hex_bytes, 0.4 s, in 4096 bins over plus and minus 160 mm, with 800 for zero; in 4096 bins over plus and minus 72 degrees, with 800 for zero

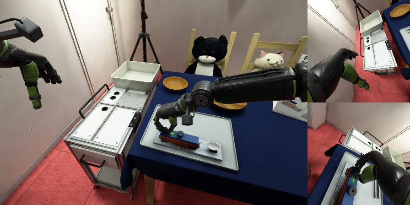R 46 442 372, -1 100 0, -91 -1 42, 19, tips 15 30 124, 24 63 125, 6 65 125, -10 42 56, -22 42 51. L -293 222 322, 0 100 0, 12 0 -99, 96, tips 15 12 123, 21 -106 124, 4 -106 125, -13 -107 122, -28 -104 102. Base. Camera 517, 0 63 77, 100 0 0

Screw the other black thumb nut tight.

810805808803802A44F528008008008008008008008008008008008008008008007F97FF802800800800000800800800800800800800800800800800800800800800800800800
